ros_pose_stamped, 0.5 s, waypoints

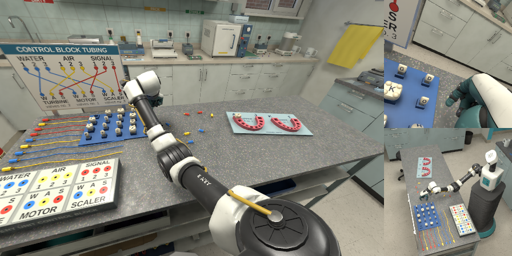R 678 -399 962, 8 8 -99, 71 -71 0, 27, tips 15 18 125, 15 76 125, 6 43 74, -10 40 66, -21 39 59. Base. Head -46 35. Camera 100 -67 1385, 51 -58 -63, -71 -70 7
pose: {position: {x: 0.6781, y: -0.3985, z: 0.9621}, orientation: {x: -0.923, y: -0.381, z: -0.052, w: 0.022}}
gripper: {position: 0.0267}
thumb: {thumb_x: 0.0148, thumb_y: 0.0178, thumb_z: 0.1245}
index: {index_x: 0.0151, index_y: 0.0755, index_z: 0.1253}
middle: {middle_x: 0.0063, middle_y: 0.0434, middle_z: 0.0740}
ring: {ring_x: -0.0098, ring_y: 0.0399, ring_z: 0.0658}
little: {little_x: -0.0212, little_y: 0.0388, little_z: 0.0593}
base: {forward: 0.0000, left: 0.0000, turn_left: 0.000}
head: {pan: -0.799, tilt: 0.618}

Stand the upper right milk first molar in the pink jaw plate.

pose: {position: {x: 0.7122, y: -0.3100, z: 0.9510}, orientation: {x: -0.865, y: -0.500, z: -0.035, w: 0.022}}
gripper: {position: 0.0264}
thumb: {thumb_x: 0.0153, thumb_y: 0.0178, thumb_z: 0.1249}
index: {index_x: 0.0154, index_y: 0.0756, index_z: 0.1256}
middle: {middle_x: 0.0063, middle_y: 0.0434, middle_z: 0.0741}
ring: {ring_x: -0.0099, ring_y: 0.0399, ring_z: 0.0662}
little: {little_x: -0.0211, little_y: 0.0388, little_z: 0.0597}
base: {forward: -0.0001, left: -0.0001, turn_left: 0.000}
